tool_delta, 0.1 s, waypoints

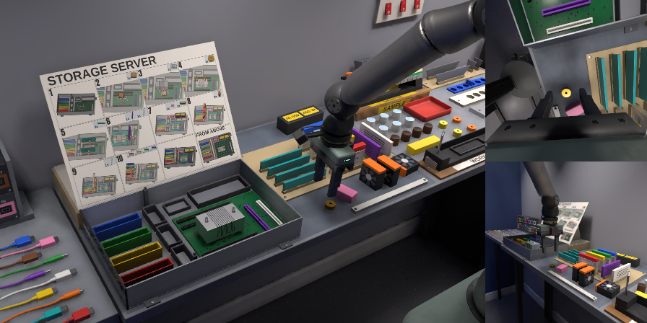R 225 751 993, -3 100 1, -41 -2 91, 51. Camera 825, 2 57 82, 100 -4 0

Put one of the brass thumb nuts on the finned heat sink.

R485497516502499491500
